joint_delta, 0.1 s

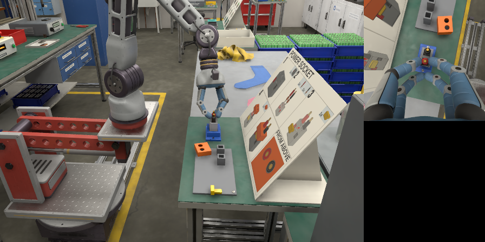R joints 23 3 128 -34 38 167, 689 -255 63, 10 -42 -90, -97 -25 1, 11, tips 18 -12 146, 18 15 146, -18 7 145, -18 -7 145. Torso joints 204. Camera 673 -1120 517, -9 87 -49, 100 9 -2

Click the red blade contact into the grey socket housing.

R502485483523525469511t500492499i500507500m500509500r500491500
